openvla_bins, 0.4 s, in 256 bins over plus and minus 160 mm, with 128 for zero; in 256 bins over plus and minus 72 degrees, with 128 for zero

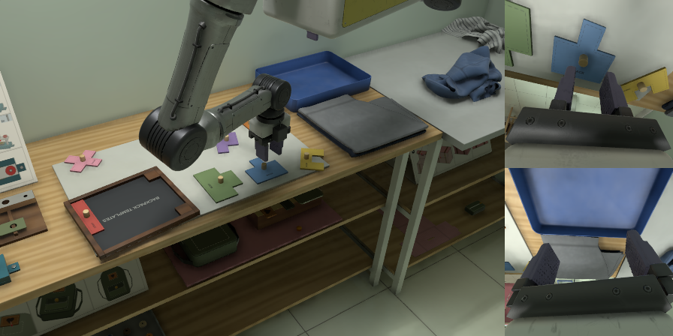R 221 -428 1590, -1 80 60, 71 -42 56, 94. L 43 -43 1316, -1 80 61, 77 -38 51, 36. Base. Camera 826, 1 -80 -60

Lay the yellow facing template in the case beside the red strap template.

128 128 128 128 128 128 255 191 113 152 128 128 128 98 128 128 128
